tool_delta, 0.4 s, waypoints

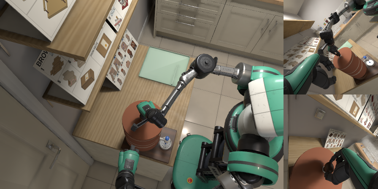R 2 1159 440, 0 100 0, -45 0 89, 21, tips 15 22 124, 15 71 125, 7 44 63, -10 41 56, -22 41 52. L -46 1037 207, -11 95 29, -24 26 -94, 24, tips 15 -27 124, 23 -67 125, 6 -66 125, -10 -40 66, -22 -40 59. Base. Camera 1556, 0 90 43, 100 0 0

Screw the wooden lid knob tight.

R499500501501500404506t500496500i500503500m500500501r500500501l500500500 L500499500500500500499t500499500i500500500m500500500r500500500l501500499 B500500500
